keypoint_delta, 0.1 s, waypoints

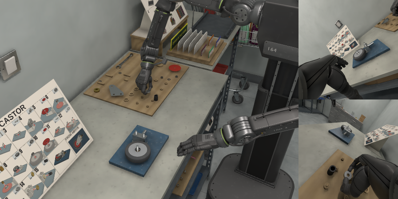R -7 900 1226, 15 99 -8, -48 0 -88, 9, tips 15 23 91, 15 53 91, 5 37 57, -8 33 51, -18 33 46. L 152 821 761, -29 96 3, 95 29 -11, 81, tips 13 10 103, 18 -89 104, 3 -90 105, -11 -90 102, -24 -88 86. Base. Camera 938, 0 61 79, 100 0 0

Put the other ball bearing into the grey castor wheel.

R492473416495500482498500501t500504498i501495498m500500498r500500498l500500498 L500500499 B500500500
